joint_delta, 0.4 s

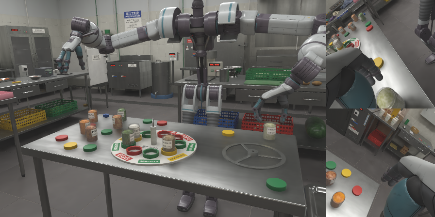R joints 28 75 -4 112 66 -71 23, 618 -520 328, 0 0 -100, 100 0 0, 119, tips 21 -14 152, 30 130 154, 6 130 155. L joints 65 83 -76 103 120 -60 -89, 474 453 99, 1 1 -100, 3 100 1, 73, tips 21 -11 153, 30 -104 155, 6 -104 155. Torso joints 539. Base. Camera 1666 423 445, -89 -37 -25, -38 92 -3

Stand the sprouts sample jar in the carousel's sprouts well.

R499500500500500500500500 L477484494479499522483487t500494500i500508500m500508500 B500500500
